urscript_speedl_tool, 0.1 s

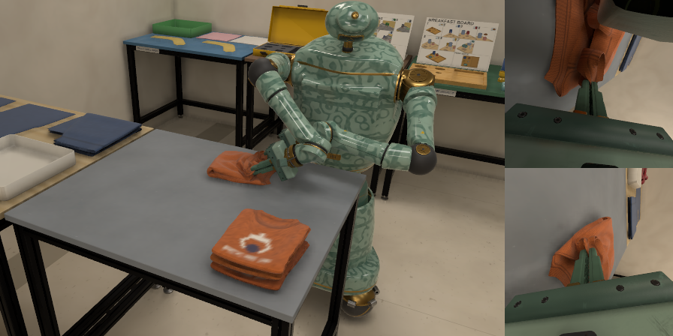R 29 642 1245, -81 50 30, -47 -86 17, 4. L 72 641 1359, -81 50 30, -47 -87 17, 2. Base. Camera 686, 1 45 89, 100 -3 0

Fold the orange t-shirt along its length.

speedl(in_tool([0.000, 0.000, 0.000, 0.00, 0.00, 0.00]), a=5) # right
rq_move(255) # right
speedl(in_tool([0.002, -0.005, -0.008, 0.00, 0.00, 0.00]), a=5) # left
rq_move(255) # left
set_base([0.000, 0.000, 0.00])
